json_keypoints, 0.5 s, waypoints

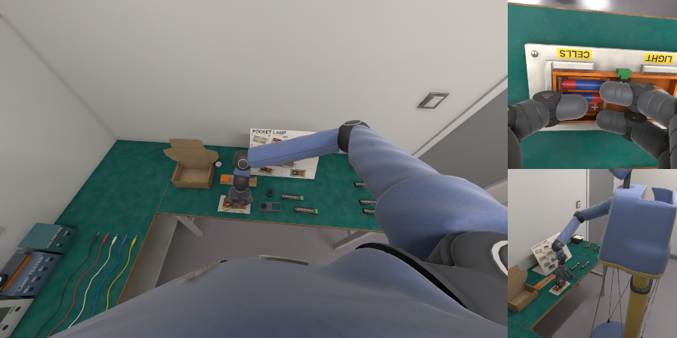R 528 42 25, 2 11 -99, 16 98 11, 9, tips 0 -16 157, 15 16 161, -15 15 160. Base. Head -5 55. Camera 128 -11 934, 57 -5 -82, -9 -100 0
{"arm": {"points": [525.9, 28.4, 144.3, 525.6, 27.6, 23.4, 530.3, 56.0, 26.7], "thumb": [0.0, -15.9, 157.2], "index": [15.2, 16.1, 160.7], "middle": [-15.2, 15.1, 159.7]}, "base": [0.0, 0.0, 0.000], "head": [-0.087, 0.960]}

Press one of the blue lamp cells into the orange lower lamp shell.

{"arm": {"points": [525.9, 28.1, 144.9, 524.9, 23.8, 23.5, 530.9, 60.4, 28.0], "thumb": [0.0, -22.2, 164.6], "index": [15.2, 18.7, 162.0], "middle": [-15.2, 15.4, 159.7]}, "base": [0.0, -0.1, -0.001]}
